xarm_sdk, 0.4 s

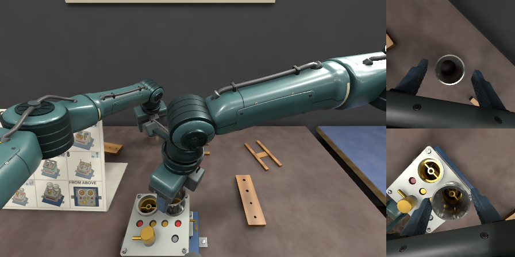R 338 44 173, 10 19 -98, 87 -49 0, 64. L 697 174 92, 35 20 -91, 50 -86 0, 72. Base. Head 0 37. Camera 116 0 516, 80 0 -60, 0 -100 0
right.set_servo_cartesian([337.6, 44.3, 173.1, -179.7, -12.7, 60.6])
right.set_gripper_position(494)
left.set_servo_cartesian([697.4, 173.9, 91.7, 179.9, -24.0, 30.3])
left.set_gripper_position(554)
base.move(0.0, 0.0, 0.0)
head.move(-0.1, 37.0)

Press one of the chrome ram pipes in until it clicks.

right.set_servo_cartesian([338.0, 43.5, 185.7, -179.5, -7.9, 60.6])
left.set_servo_cartesian([697.5, 174.0, 91.7, 179.9, -24.0, 30.3])
base.move(-0.1, 0.0, 0.0)
